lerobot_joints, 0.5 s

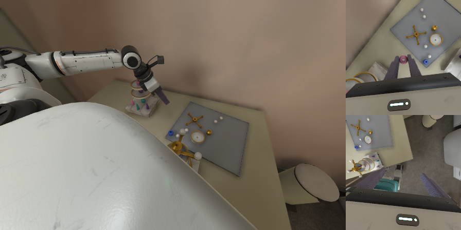R joints 157 38 -115 101 -37 102 -123, 325 -181 474, 0 0 -100, 0 -100 0, 128. L joints 101 96 -106 121 85 -61 5, 423 405 163, 41 -15 -90, -35 -94 0, 30. Torso joints 357. Base. Head 45 49. Camera 126 55 563, 47 46 -75, 70 -71 0
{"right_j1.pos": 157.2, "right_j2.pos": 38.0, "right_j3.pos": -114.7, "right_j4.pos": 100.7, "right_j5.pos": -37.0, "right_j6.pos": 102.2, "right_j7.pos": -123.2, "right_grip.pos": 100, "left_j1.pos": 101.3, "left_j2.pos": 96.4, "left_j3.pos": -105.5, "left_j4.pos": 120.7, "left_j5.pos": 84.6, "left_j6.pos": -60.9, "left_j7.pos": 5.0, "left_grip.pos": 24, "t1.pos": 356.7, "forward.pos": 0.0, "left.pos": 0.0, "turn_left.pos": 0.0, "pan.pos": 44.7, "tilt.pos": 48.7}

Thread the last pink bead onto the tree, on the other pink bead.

{"right_j1.pos": 157.3, "right_j2.pos": 37.9, "right_j3.pos": -114.7, "right_j4.pos": 100.6, "right_j5.pos": -37.0, "right_j6.pos": 102.3, "right_j7.pos": -123.2, "right_grip.pos": 100, "left_j1.pos": 110.8, "left_j2.pos": 100.5, "left_j3.pos": -96.0, "left_j4.pos": 113.1, "left_j5.pos": 89.6, "left_j6.pos": -79.0, "left_j7.pos": 6.3, "left_grip.pos": 17, "t1.pos": 355.6, "forward.pos": 0.1, "left.pos": 0.0, "turn_left.pos": 0.0, "pan.pos": 44.6, "tilt.pos": 48.7}
